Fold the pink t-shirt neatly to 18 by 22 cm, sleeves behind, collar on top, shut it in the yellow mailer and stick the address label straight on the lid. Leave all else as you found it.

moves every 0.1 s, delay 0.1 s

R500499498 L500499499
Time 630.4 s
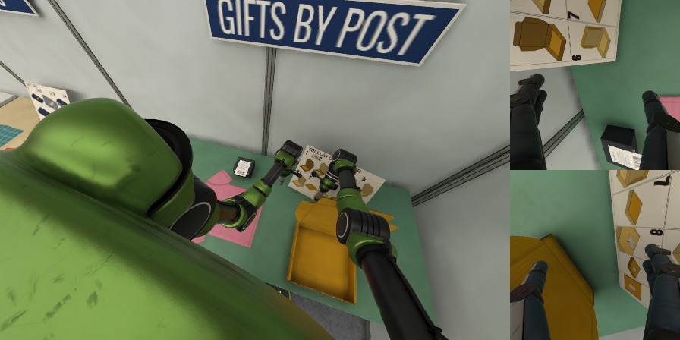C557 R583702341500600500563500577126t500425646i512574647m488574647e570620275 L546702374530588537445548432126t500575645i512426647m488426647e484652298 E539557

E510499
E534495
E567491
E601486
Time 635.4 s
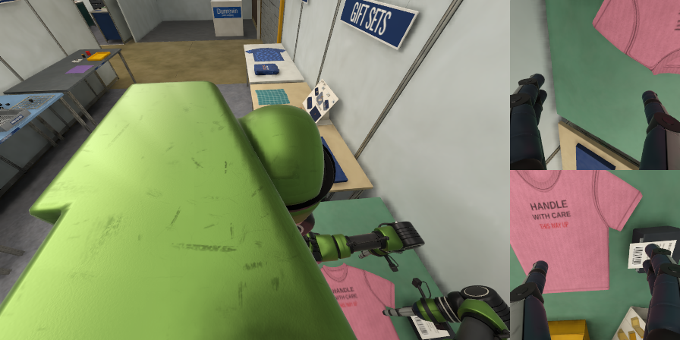C551 R637704250500600500599500512126t500425646i512574647m488574647e582622211 L634704299547588505413548490126t500575645i512426647m488426647e537654287 E583550

E381516
E357520
E341522
E335523
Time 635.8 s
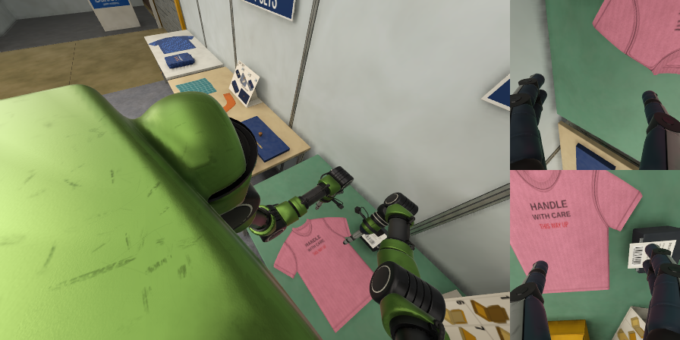C555 R611702313500600500582500557126t500425646i512574647m488574647e580620253 L585702355539588527428548450126t500575645i512426647m488426647e504653299 E555554

E338523
E350521
E371518
E400514
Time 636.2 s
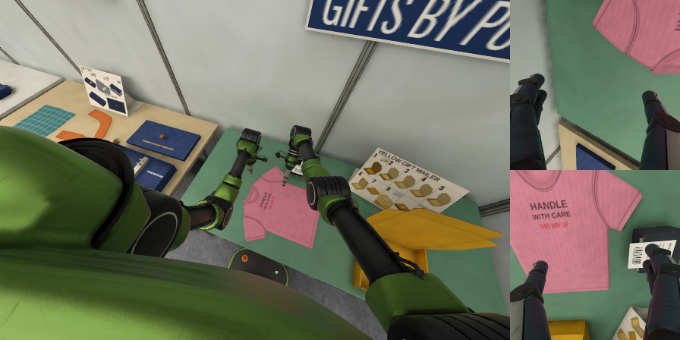C560 R535701365500600500530500595126t500425646i512574647m488574647e548619300 L488700382514588546474548416126t500575645i512426647m488426647e460651289 E517560

E434509
hold
hold
hold
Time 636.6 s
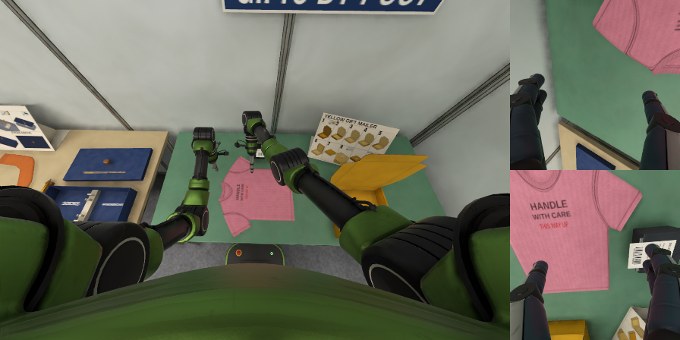C562 R495700370500600500501500600126t500425646i512574647m488574647e526618311 L446700374501588548499548412126t500575645i512426647m488426647e445650276 E501562

hold
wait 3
B504500500
B514500500
B525500500
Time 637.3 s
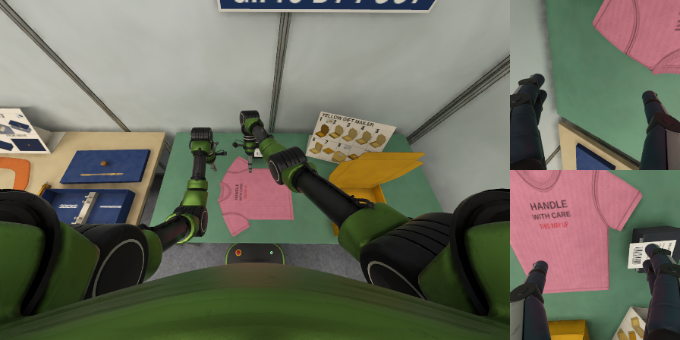C562 R494700371500600500501500600126t500425646i512574647m488574647e525618312 L444699373500588548500548412126t500575645i512426647m488426647e444650276 E500562

B532500500
B530500499
B522500499
hold
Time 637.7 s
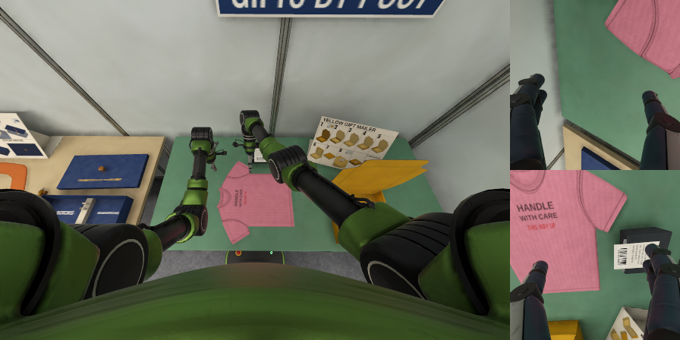C563 R494700371500600500501500600126t500425646i512574647m488574647e525617312 L444700374500588548500548412126t500575645i512426647m488426647e444650276 E500562

hold
hold
hold
hold
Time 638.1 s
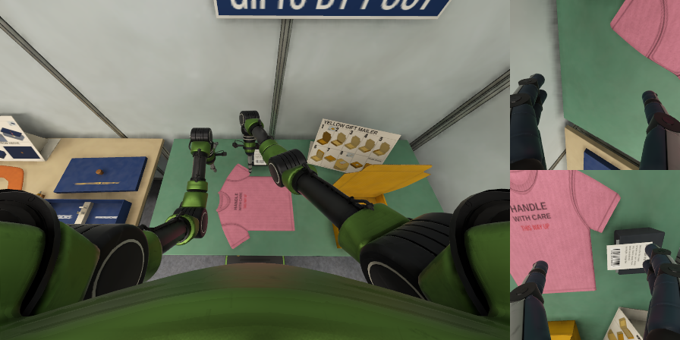C563 R493699370500600500501500600126t500425646i512574647m488574647e525619310 L444699372500588548500548412126t500575645i512426647m488426647e444650274 E500562

hold
hold
hold
hold
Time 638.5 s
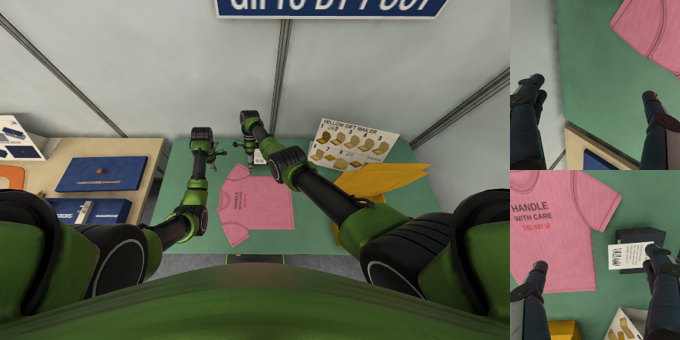C563 R494700370500600499500501600126t500425646i512574647m488574647e525617312 L444700373500588548500548412126t500575645i512426647m488426647e444650275 E500562

hold
hold
hold
hold
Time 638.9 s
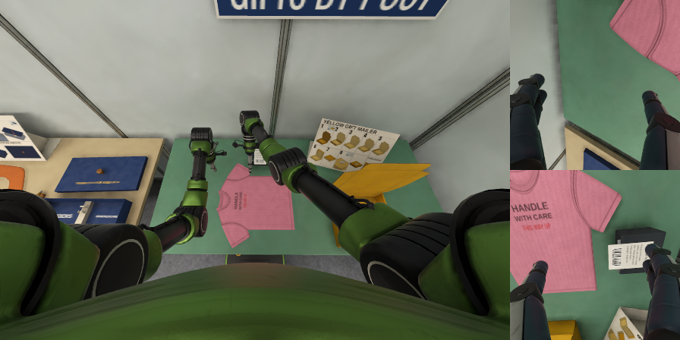C562 R494700370500600500501500600126t500425646i512574647m488574647e525618312 L444699373500588548500548412126t500575645i512426647m488426647e444650276 E500562

R502501499 L501501500
R502502498t500501500 L501501498t500499500i500501500m500501500
R504504496501500500500t500504502i500497501m500497501 L502502495499500500500t500495502i500504502m500504502
R506506496502500500500t500503500i500497500m500497500 L502504493t500497500i500503500m500503500
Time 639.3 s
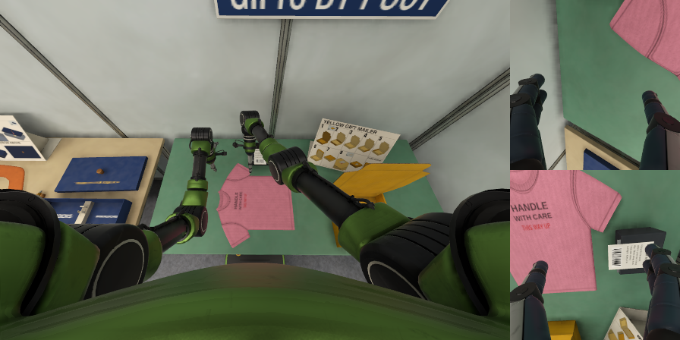C563 R494700370500600499500501600126t500425646i512574647m488574647e525618311 L444700373500588548500548412126t500575645i512426647m488426647e444650275 E500562

R509510496503500500500t500506502i500495502m500495502 L503506491498500500500t500495502i500504501m500504501
R511514496504501500500t500500499i500499499m500499499 L504509490497500500500t500488503i500509502m500509502
R514518495504501500500t500502500i500498500m500498500 L505512489496500500500t500498499i500501499m500501499
R517520494505501500500t500510503i500492502m500492502 L505514488495500500500t500496501i500503501m500503501
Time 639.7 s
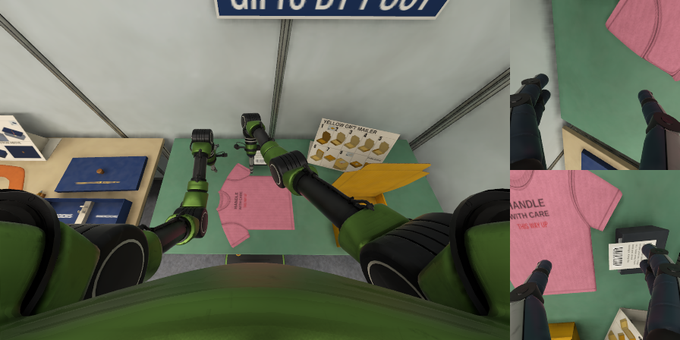C562 R496703370500600502501498600122t500430647i512569648m488570648e527621310 L445702371500589546500546411119t500568648i512432648m488432648e444650275 E500562

R520521492505500500500t500503499i500497499m500497499 L505516486495501500500t500504497i500498498m500498498
R523520491505500500500i500498499m500498499 L505516485495501500500t500500498i500502499m500502499
R525519490505500500500t500498497i500500498m500500498 L506516485495501500500i500503499m500503499
R528517489505500500500t500502499i500497499m500497499 L506517485495500500500t500494499i500506499m500506499
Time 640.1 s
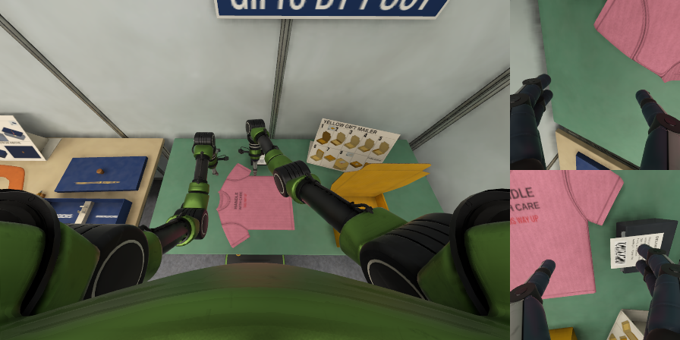C563 R501710368500600507501493600113t500434647i512565647m488565647e531628304 L446707367501591541499541409115t500566646i512434647m488434647e445651273 E500562

R530516488505500500500t500504500i500496500m500496500 L506517486495500500500t500495500i500504500m500504500
R533515488504500500500t500505500i500495500m500495500 L506517486494500500500t500492500i500507500m500507500
R534514487504500500500t500505500i500495500m500495500 L505517486494500500500t500495500i500504500m500504500
R536513486504500500500t500504500i500495500m500495500 L505516486494500501500t500495500i500508500m500508500
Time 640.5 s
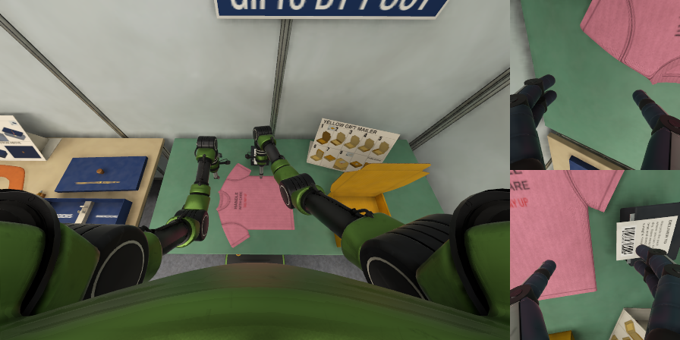C562 R510715365500599512501488599106t500438646i512561647m488561647e536636296 L448712363501593536499536407103t500560646i512440647m488440647e445651273 E500562

R536512485504500500500t500504500i500495500m500495500 L505516487495500501500t500495500i500504500m500504500
R537512485504500500500t500505500i500495500m500495500 L505516487494500500500t500495500i500504500m500504500
R536512485504500500500i500495500m500495500 L505516488494500500500t500495500i500504500m500504500
R535512485504500500500t500505500i500495500m500495500 L505516488493500500500t500495500i500504500m500504500
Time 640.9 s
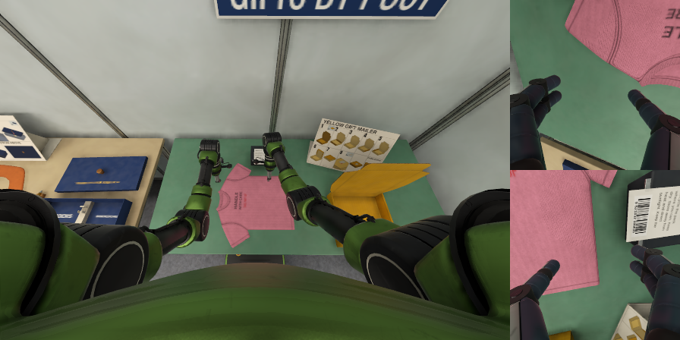C562 R520719361500599516501484599095t500443646i512555647m488555647e542643288 L449717359500595530499530405090t500554645i512447647m488447647e445651273 E500562

R533512486t500505500i500495500m500495500 L504515489493501500500t500495500i500504500m500504500
R531513486t500505500i500495500m500495500 L504515489493500500500t500495500i500505500m500505500
R529513487498500499500t500505500i500495500m500495500 L504515489492500500500t500495500
R528514487496500499500t500505500i500495500m500495500 L504515489492500500500t500495500i500505500m500505500
